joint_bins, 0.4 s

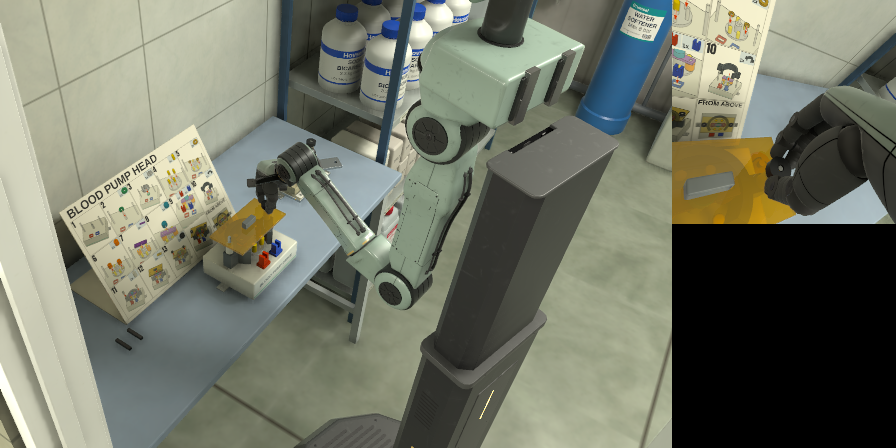R joints -9 -4 125 -19 -86 29, 527 23 160, 5 1 -100, 91 -41 4, 20, tips 21 37 148, 31 76 150, 9 75 150, -13 51 68. Torso joints 784. Base. Camera -442 811 1257, 50 -54 -68, -67 -74 10

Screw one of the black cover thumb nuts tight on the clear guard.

128 129 129 128 126 128 47 127 106 135 130 138 131 129 139 132 128 127 128 128 128 128 128
